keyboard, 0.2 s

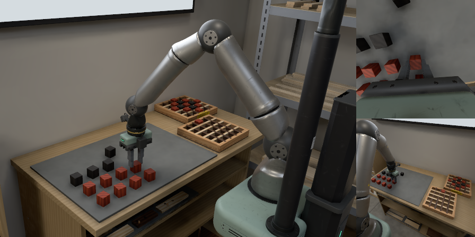R -113 683 1128, 0 100 0, 75 0 66, 30. Camera 1530, 3 40 91, 100 -6 0

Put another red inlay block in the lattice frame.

> r14 x29
